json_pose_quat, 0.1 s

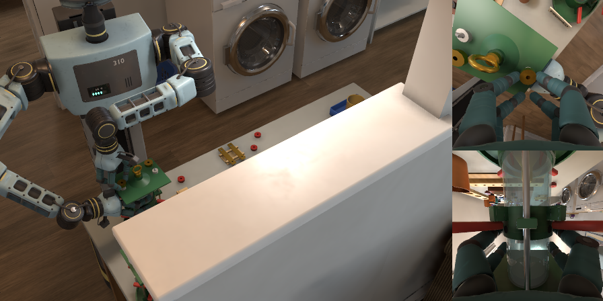R 414 -31 155, -17 95 -27, -99 -17 0, 70, tips 18 -42 131, 19 44 131, -19 40 131, -19 -39 131. L 408 -91 244, 0 0 -100, 67 -75 0, 21, tips 19 19 131, 19 -18 131, -19 -11 129, -19 11 129. Base. Camera 1428 -197 1343, -64 29 -71, 42 91 -2
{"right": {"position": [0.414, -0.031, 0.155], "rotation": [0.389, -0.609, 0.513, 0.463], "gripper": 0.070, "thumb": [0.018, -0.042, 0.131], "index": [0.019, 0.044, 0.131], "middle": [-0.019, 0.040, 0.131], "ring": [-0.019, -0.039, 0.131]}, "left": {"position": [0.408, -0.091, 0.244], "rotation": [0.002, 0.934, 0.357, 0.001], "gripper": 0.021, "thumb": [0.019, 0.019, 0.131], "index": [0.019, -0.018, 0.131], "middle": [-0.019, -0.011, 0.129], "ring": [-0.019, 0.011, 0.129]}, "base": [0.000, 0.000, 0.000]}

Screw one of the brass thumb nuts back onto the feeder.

{"right": {"position": [0.414, -0.032, 0.155], "rotation": [0.389, -0.610, 0.513, 0.462], "gripper": 0.055, "thumb": [0.019, -0.031, 0.131], "index": [0.021, 0.027, 0.130], "middle": [-0.017, 0.024, 0.130], "ring": [-0.017, -0.025, 0.130]}, "left": {"position": [0.411, -0.094, 0.244], "rotation": [0.001, 0.894, 0.449, 0.001], "gripper": 0.025, "thumb": [0.019, 0.022, 0.131], "index": [0.019, -0.021, 0.131], "middle": [-0.019, -0.011, 0.128], "ring": [-0.019, 0.011, 0.128]}}
